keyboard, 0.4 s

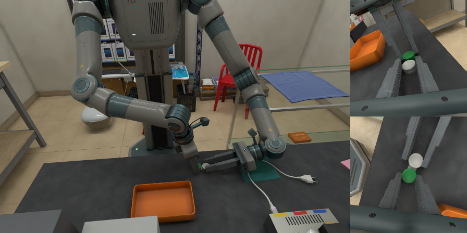R 62 610 487, 25 97 6, 23 0 -97, 30. L 113 610 490, -95 30 -5, 1 21 98, 31. Base. Camera 630, -2 60 80, 100 3 0

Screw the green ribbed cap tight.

R> d2 w6 e35 x3 L> x10
